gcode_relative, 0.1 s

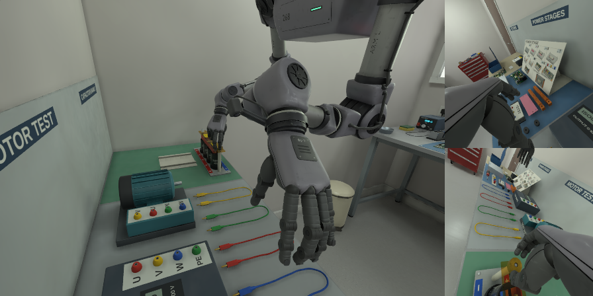R 212 -274 144, 0 0 -100, 59 81 0, 33, tips 13 27 123, 23 72 125, 5 77 126, -12 42 57, -28 40 52. L 356 349 275, 20 -1 -98, -9 -100 -1, 96, tips 15 12 123, 26 -105 124, 5 -106 125, -16 -106 122, -40 -102 103. Base. Camera 516 551 499, -33 -86 -39, -94 35 2

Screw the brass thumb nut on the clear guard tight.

T1 G91 G1 X13.0 Y2.0 Z5.0 A0.0 B-0.1 C-1.9 S42.0
T1 M100 (middle) 0.0 -1.6 -0.1
T1 M100 (ring) 0.1 -0.6 1.5
T1 M100 (little) -0.3 -0.6 1.1
